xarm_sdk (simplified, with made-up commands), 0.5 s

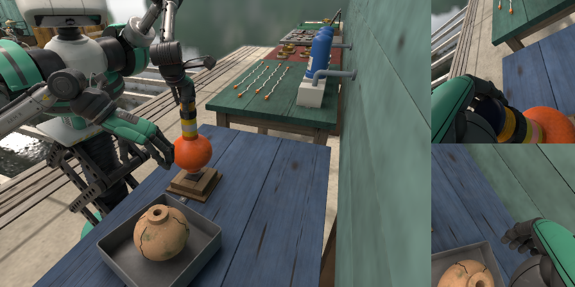R 491 -168 1009, 1 0 -100, 82 57 1, 80, tips 15 -1 124, 21 95 126, 3 94 126, -12 95 121, -27 94 107. L 428 82 1023, 0 1 -100, 42 -91 -1, 53, tips 15 -13 125, 21 -81 126, 4 -80 126, -13 -81 122, -27 -82 111. Base. Camera 868 -473 1335, -45 72 -53, 86 51 -3
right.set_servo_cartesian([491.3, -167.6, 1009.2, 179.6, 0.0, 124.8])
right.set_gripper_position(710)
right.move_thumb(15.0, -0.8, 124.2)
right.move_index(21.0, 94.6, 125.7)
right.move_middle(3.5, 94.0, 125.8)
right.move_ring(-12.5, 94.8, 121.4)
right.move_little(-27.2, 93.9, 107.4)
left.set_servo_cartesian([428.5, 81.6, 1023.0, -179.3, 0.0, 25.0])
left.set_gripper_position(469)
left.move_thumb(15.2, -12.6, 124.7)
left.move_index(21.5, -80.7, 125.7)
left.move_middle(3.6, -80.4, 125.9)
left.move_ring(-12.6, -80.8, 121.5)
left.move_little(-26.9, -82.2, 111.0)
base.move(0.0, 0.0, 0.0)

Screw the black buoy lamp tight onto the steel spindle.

right.set_servo_cartesian([490.4, -168.2, 1009.6, 179.5, 0.0, 124.8])
right.move_thumb(15.1, -0.8, 124.2)
right.move_index(21.2, 94.4, 125.6)
right.move_middle(3.5, 94.2, 125.8)
right.move_ring(-12.4, 94.0, 121.8)
right.move_little(-27.5, 96.0, 107.2)
left.set_servo_cartesian([428.8, 80.7, 1023.2, -179.7, 0.0, 8.1])
left.set_gripper_position(254)
left.move_thumb(17.3, -44.8, 116.6)
left.move_index(20.6, -60.8, 121.8)
left.move_middle(4.5, -68.9, 123.0)
left.move_ring(-12.6, -71.8, 121.5)
left.move_little(-27.9, -74.0, 109.3)
base.move(0.0, -0.1, 0.0)
